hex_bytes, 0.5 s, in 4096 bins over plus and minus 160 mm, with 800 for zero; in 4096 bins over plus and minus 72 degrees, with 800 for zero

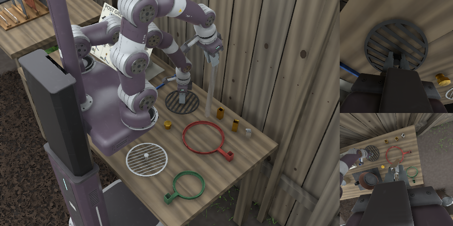R 155 926 1145, 23 96 18, 60 1 -80, 16. L 58 1407 1432, -1 100 -1, -7 -1 -100, 20. Base. Camera 1427, 0 73 69, 100 0 0

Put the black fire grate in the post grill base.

8057FF804800800800EFA7CC8166B37FE8037F9FFF800800800
